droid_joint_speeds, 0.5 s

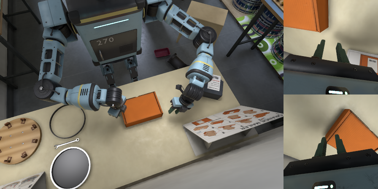R joints 84 25 -81 97 77 -94 22, 445 -90 988, 0 0 -100, -74 67 -1, 26. L joints 82 42 -85 82 95 -67 23, 529 206 951, 6 -36 -93, 24 91 -34, 34. Torso joints 514. Base. Camera 761 -57 1873, -39 12 -91, 31 95 -1

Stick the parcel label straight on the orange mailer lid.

[0.00, 0.04, 0.02, -0.02, 0.01, 0.00, 0.03, 0.76, 0.00, 0.39, -0.29, 1.08, -1.66, 0.30, 0.01, 0.69, 0.000, 0.000, 0.000, 0.000]
